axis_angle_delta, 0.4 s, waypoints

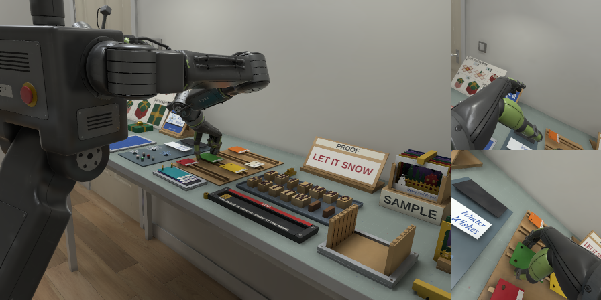R 530 -68 846, 1 0 -100, 97 -26 2, 52, tips 16 12 124, 24 79 126, 7 79 125, -9 40 59, -21 40 54. L 495 152 1175, 51 -69 -51, -86 -43 -26, 96, tips 15 12 123, 21 -106 124, 4 -106 125, -13 -107 122, -28 -104 102. Base. Camera -461 -714 1229, 83 48 -30, 51 -86 4

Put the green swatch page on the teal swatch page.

right position: -4.5 0.5 3.1; rotation: -0.06 -0.06 -1.00 0.5; gripper: 3.8; thumb: 0.0 0.8 0.0; index: 0.0 -0.3 0.0; middle: 0.0 -0.4 -0.1; ring: -0.1 0.1 -0.1; little: 0.0 0.1 -0.2
left position: 0.0 0.0 0.0; rotation: 0.93 0.37 -0.01 0.1
